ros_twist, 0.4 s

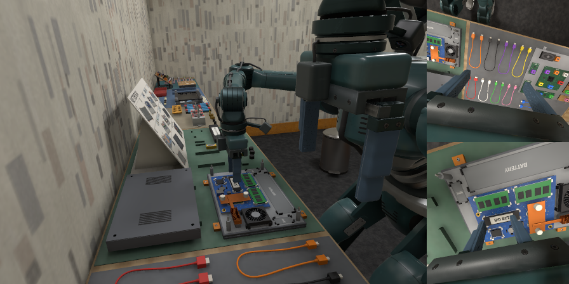R 430 -60 52, 1 0 -100, 1 100 0, 50. L 398 325 266, 0 0 -100, 0 100 0, 110. Base. Camera 570 576 407, -12 -92 -37, -99 15 -5

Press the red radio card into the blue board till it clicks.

right_twist: {linear: {x: -0.052, y: -0.205, z: 0.018}, angular: {x: 0.00, y: 0.00, z: 0.00}}
right_gripper: {position: 0.042}
left_twist: {linear: {x: 0.000, y: 0.000, z: 0.000}, angular: {x: 0.00, y: 0.00, z: 0.00}}
left_gripper: {position: 0.110}
cmd_vel: {linear: {x: 0.000, y: 0.000}, angular: {z: 0.000}}
